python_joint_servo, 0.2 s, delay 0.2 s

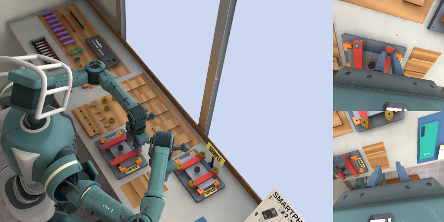R joints 123 73 -103 121 -72 101 -130, 353 -311 173, 0 -1 -100, -1 -100 1, 40. L joints 86 0 -85 89 86 -95 89, 383 -91 58, 0 0 -100, 0 -100 0, 18. Torso joints 360. Base. Camera -154 -991 1545, 39 51 -77, 84 -55 5
right.servo_j([2.143, 1.267, -1.792, 2.112, -1.262, 1.765, -2.274])
right.gripper.move(0.040)
left.servo_j([1.509, -0.003, -1.491, 1.560, 1.508, -1.650, 1.554])
left.gripper.move(0.018)
torso.move(0.360)
base.move(0.000, 0.000, 0.000)

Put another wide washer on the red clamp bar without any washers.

left.servo_j([1.500, -0.002, -1.498, 1.560, 1.499, -1.643, 1.554])
left.gripper.move(0.014)
